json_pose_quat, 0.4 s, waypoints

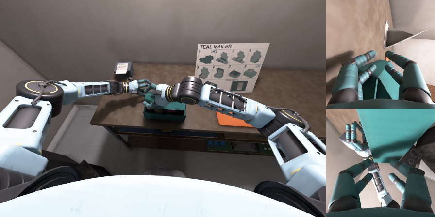R 438 89 988, 35 70 -63, -88 2 -47, 38, tips 19 -27 131, 19 27 131, -19 27 131, -19 -27 131. L 610 117 872, 33 -89 -31, 11 -29 95, 19, tips 18 18 131, 19 -18 131, -19 -18 131, -19 18 131. Base. Head 4 56. Camera 124 5 1379, 55 3 -83, 6 -100 0
{"right": {"position": [0.438, 0.089, 0.988], "rotation": [0.420, -0.693, 0.577, 0.099], "gripper": 0.038, "thumb": [0.019, -0.027, 0.131], "index": [0.019, 0.027, 0.131], "middle": [-0.019, 0.027, 0.131], "ring": [-0.019, -0.027, 0.131]}, "left": {"position": [0.610, 0.117, 0.872], "rotation": [0.577, 0.798, 0.141, 0.103], "gripper": 0.019, "thumb": [0.018, 0.018, 0.131], "index": [0.019, -0.018, 0.131], "middle": [-0.019, -0.018, 0.131], "ring": [-0.019, 0.018, 0.131]}, "base": [0.000, 0.000, 0.000], "head": [0.062, 0.982]}

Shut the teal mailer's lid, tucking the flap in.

{"right": {"position": [0.453, 0.090, 0.963], "rotation": [0.449, -0.697, 0.555, 0.063], "thumb": [0.019, -0.026, 0.131]}, "left": {"rotation": [0.578, 0.798, 0.135, 0.099], "index": [0.019, -0.017, 0.131], "middle": [-0.019, -0.020, 0.131]}}
